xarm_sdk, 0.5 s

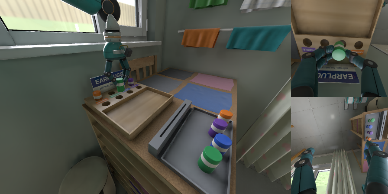R 428 -270 465, 0 0 -100, 0 100 0, 126, tips 0 -75 146, 12 74 147, -12 74 147. L 370 435 118, 0 0 -100, -99 -12 0, 26, tips 0 22 145, 12 -21 146, -12 -22 147. Base. Head 46 31. Camera 171 64 278, 59 61 -52, 72 -70 0
right.set_servo_cartesian([428.4, -269.9, 464.7, 179.9, 0.1, -179.9])
right.set_gripper_position(850)
right.move_thumb(0.0, -74.9, 145.6)
right.move_index(11.5, 73.6, 146.7)
right.move_middle(-11.5, 73.6, 146.7)
left.set_servo_cartesian([369.5, 434.6, 117.7, 179.8, -0.2, -83.0])
left.set_gripper_position(175)
left.move_thumb(0.0, 21.9, 145.2)
left.move_index(11.5, -20.8, 146.1)
left.move_middle(-11.5, -21.6, 146.7)
base.move(0.0, 0.0, 0.0)
head.move(45.8, 31.5)

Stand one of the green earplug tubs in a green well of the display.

right.set_servo_cartesian([428.7, -269.5, 464.8, 180.0, 0.1, -179.9])
left.set_servo_cartesian([352.3, 496.5, 98.1, 180.1, 0.3, -83.8])
left.set_gripper_position(75)
left.move_thumb(0.0, 12.1, 142.2)
left.move_index(11.5, -15.1, 144.4)
left.move_middle(-11.5, -13.6, 144.6)
base.move(0.0, 0.1, 0.0)
